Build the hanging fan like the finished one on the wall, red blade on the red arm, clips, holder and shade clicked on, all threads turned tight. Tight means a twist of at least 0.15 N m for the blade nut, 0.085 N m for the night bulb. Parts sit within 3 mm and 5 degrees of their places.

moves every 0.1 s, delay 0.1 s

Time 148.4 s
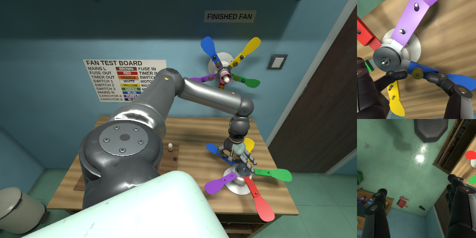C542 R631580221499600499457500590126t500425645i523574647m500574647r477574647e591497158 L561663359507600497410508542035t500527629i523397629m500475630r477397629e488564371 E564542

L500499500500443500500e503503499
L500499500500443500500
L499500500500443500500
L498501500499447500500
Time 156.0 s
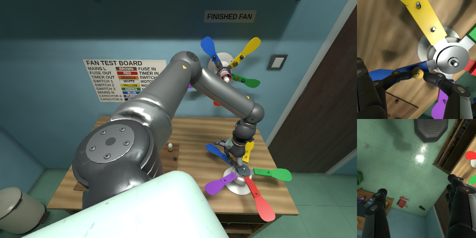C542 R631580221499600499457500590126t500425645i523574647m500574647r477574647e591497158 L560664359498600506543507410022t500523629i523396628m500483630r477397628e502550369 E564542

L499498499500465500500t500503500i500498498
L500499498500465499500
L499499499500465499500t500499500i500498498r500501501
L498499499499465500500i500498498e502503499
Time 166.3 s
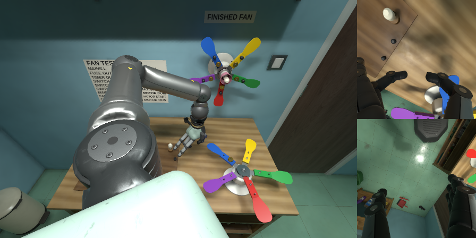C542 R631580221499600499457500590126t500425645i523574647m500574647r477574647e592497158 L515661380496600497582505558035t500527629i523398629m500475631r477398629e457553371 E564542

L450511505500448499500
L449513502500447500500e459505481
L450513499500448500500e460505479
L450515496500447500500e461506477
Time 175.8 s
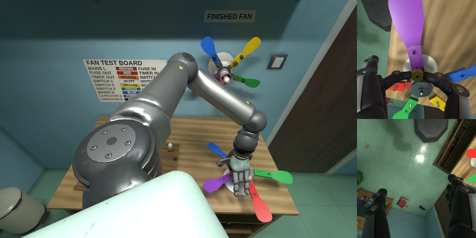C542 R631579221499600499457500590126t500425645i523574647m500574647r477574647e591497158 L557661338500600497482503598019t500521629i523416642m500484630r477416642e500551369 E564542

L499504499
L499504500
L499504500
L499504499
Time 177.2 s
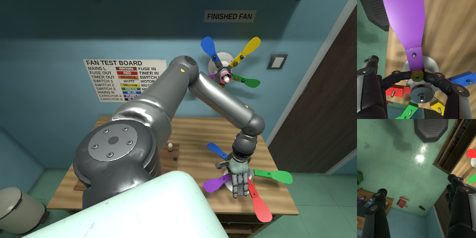C542 R631579221499600499457500590126t500425645i523574647m500574647r477574647e591497158 L557665338500600497482503598019t500521629i523416642m500484630r477416642e501553369 E564542

L499499500500529500500
L499499500501534500500
L498499500501532500500
L499499500500520500500
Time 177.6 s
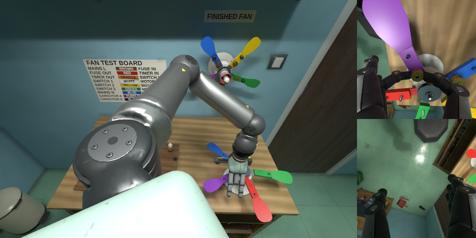C542 R631579221499600499457500590126t500425645i523574647m500574647r477574647e591497158 L557665338500600497517503599019t500521629i523416642m500484631r477416642e502552369 E564542

L499499500500508500500
hold
hold
L499500500500499500500t500498499m500504498r500499499
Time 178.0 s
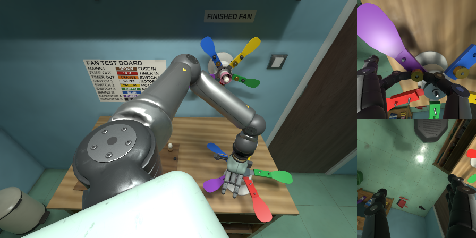C542 R631579221499600499457500590126t500425645i523574647m500574647r477574647e591497158 L556665338499600498535502594019t500521629i523416642m500484631r477416642e502552369 E564542

L499500500500498500500t500499500m500502500r500500499
Lt500501500m500499500r500500501
L499499500
Lt500502500m500499500
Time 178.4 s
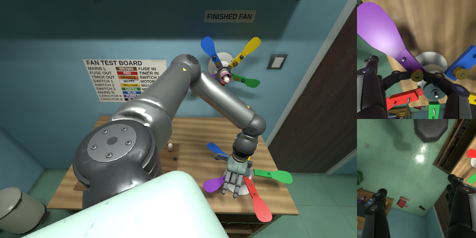C542 R631579221499600499457500590126t500425645i523574647m500574647r477574647e591497158 L557665339499600498533502594020t500521629i523416642m500483631r477416642e502552369 E564542

Lm500499500r500501500
Lt500504500m500497500
L499499499500496500500t500506500i500494496m500492499r500494496e504498500
L500496499500477500500i500489493m500492499r500488492e500500500
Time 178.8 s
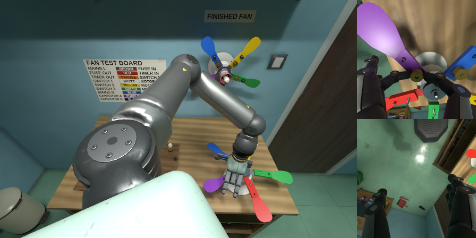C542 R631579221499600499457500590126t500425645i523574647m500574647r477574647e591497158 L556665339499600498532503595025t500523629i523416642m500481631r477416643e502552369 E564542

L500493499499457500500t500503500i500488492r500487491e496503502
L499494499498446499500i500489492m500498500r500488491e493506502
L499495500499444499500r500491493e493506502
L500497500499444499500i500495496r500494495e493505502
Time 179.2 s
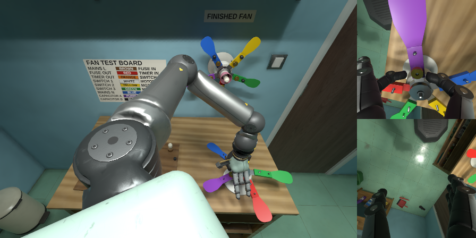C542 R631580221499600499457500590126t500425645i523574647m500574647r477574647e591498158 L557663339501600497468504595036t500527628i523403634m500474630r477402633e500553369 E564542

L500498500499444499500i500496496
L500498500499442499500
L500499500499443499500i500497497r500499499
L499499500499443498500i500497498e498504500
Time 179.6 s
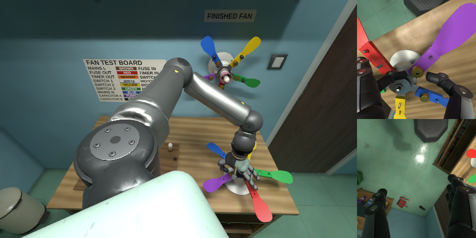C542 R631579221499600499457500590126t500425645i523574647m500574647r477574647e591497158 L557662339504600498408505538035t500527629i523401632m500474630r477398630e496555370 E564542

L499498500500444498500i500498498
L499500500500444499500i500496496
L499502500500446499500i500498498
L500503500500468499500
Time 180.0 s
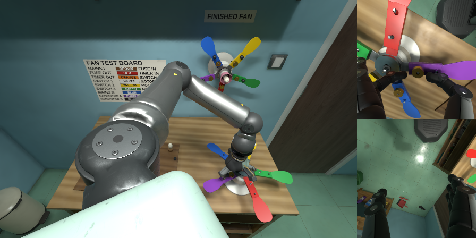C542 R631579221499600499457500590126t500425645i523574647m500574647r477574647e591497158 L557663340506600503410506456035t500527629i523399630m500474630r477398629e496558370 E564542

L499503500500489500500
L499502499
hold
hold
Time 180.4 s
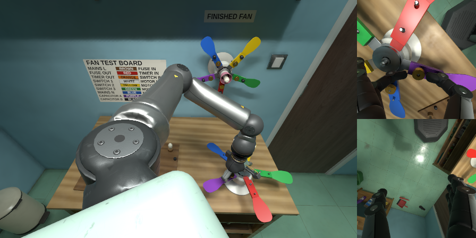C542 R631579221499600499457500590126t500425645i523574647m500574647r477574647e591497158 L557664340505600504420507440035t500527629i523397629m500474630r477398629e496560370 E564542

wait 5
L498499499t500497500m500503500
L498499499500501500500t500493500m500507500
Lt500490500m500510500
Lt500499500i500501501m500503499
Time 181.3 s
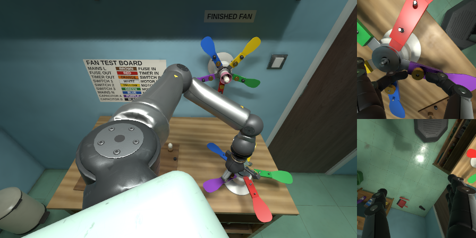C542 R631579221499600499457500590126t500425645i523574647m500574647r477574647e591497158 L557664340505600504420507441031t500525629i523397629m500477630r477398629e496560370 E564542

Lt500495497i500505504m500509495r500504504
Lt500491495i500506505m500515491r500506505
Lt500487493i500506505m500519489r500506505
Li500506505m500516491r500506505
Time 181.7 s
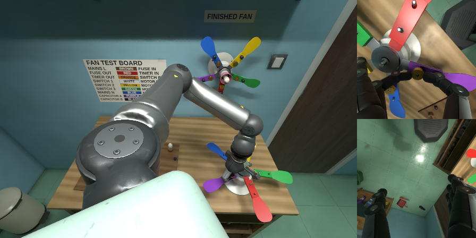C542 R631579221499600499457500590126t500425645i523574647m500574647r477574647e591497158 L557664340505600504420507441018t500521628i523401632m500485627r477400631e496560370 E564542

Lt500485493i500506505m500519490r500506505
Li500507505r500507505
Lt500485492i500507504m500520489
Li500506504
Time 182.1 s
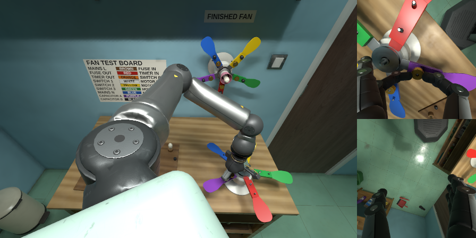C542 R631579221499600499457500590126t500425645i523574647m500574647r477574647e591497158 L557664340505600504420506441017t500520628i523407637m500485628r477407637e496560370 E564542

Li500493494r500493495
Li500487490r500490492
Li500488491
Li500490492r500495496
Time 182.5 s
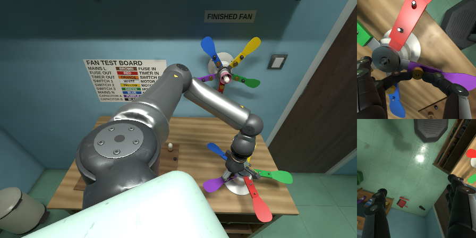C542 R631579221499600499457500590126t500425645i523574647m500574647r477574647e591497158 L557664340505600504420506441017t500519629i523404634m500485629r477403634e496560370 E564542

Lr500495496
hold
Lr500495496
hold
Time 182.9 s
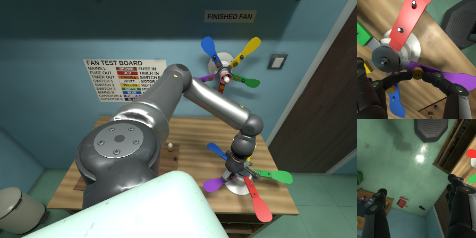C542 R631579221499600499457500590126t500425645i523574647m500574647r477574647e591497158 L557664340505600504420506441017t500519629i523397628m500485629r477399631e496560370 E564542

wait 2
L499501499501524500500e501497500
L499501499501548500500
L499501498500557500500e498493501
L499501498500557500500
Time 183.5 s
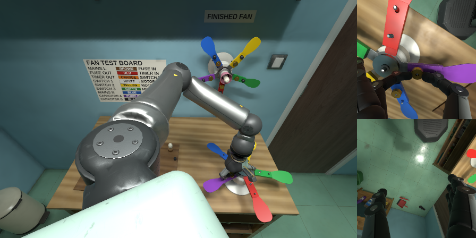C542 R631579221499600499457500590126t500425645i523574647m500574647r477574647e591497158 L557664339506600502404507471017t500519629i523397628m500485629r477399631e495559370 E564542

L499501498501558500500
L498501498501558501500e506494499
L498501498501558501500
L498501498500558501500
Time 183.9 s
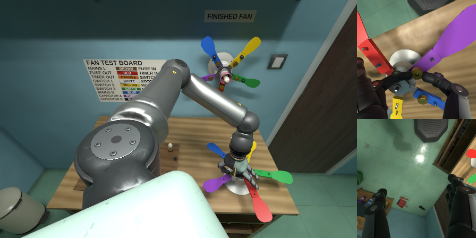C542 R631579221499600499457500590126t500425645i523574647m500574647r477574647e591497158 L557663339506600497415507553017t500519629i523397628m500485629r477399631e495556371 E564542

L497501498500558501500e509494498
Re501500503 L497501498500558500500
L496501498501558500500
L496501499501557501500
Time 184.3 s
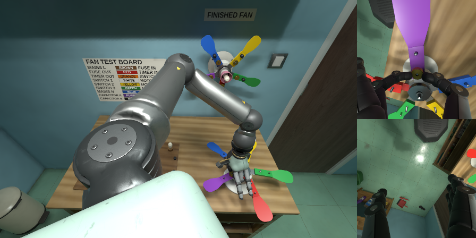C542 R631578221499600499457500590126t500425645i523574647m500574647r477574647e591497158 L557663338502600493484507599017t500519629i523397628m500485629r477399631e498551370 E564542

L496501499501557501500
L496501500501557501500e512500497
L496501500501559501500
L496501500501558501500
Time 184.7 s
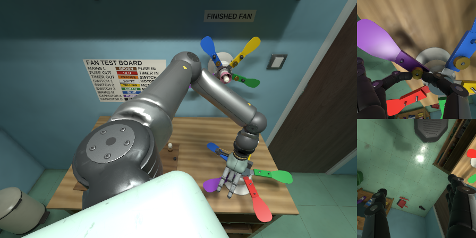C542 R631579221499600499457500590126t500425645i523574647m500574647r477574647e591497158 L556663338496600495564506577017t500519629i523397628m500485629r477399631e503550369 E564542

Re501499503 L497501501501557501500e509502497
L497501501500558501500
L497501501500557500500e504502499
L498501501501557500500
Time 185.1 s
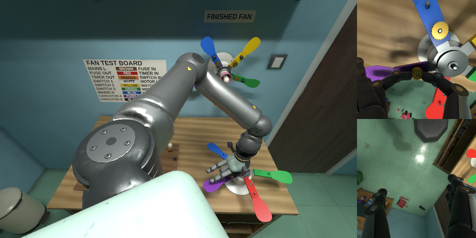C542 R631580221499600499457500590126t500425645i523574647m500574647r477574647e591497158 L556664339493600500600507501017t500519629i523397628m500485629r477399631e506550367 E564542

L498501501501556500500
Re500501503 L499501501501557501500e500504500
L499501501501557501500
L499501500500557500500
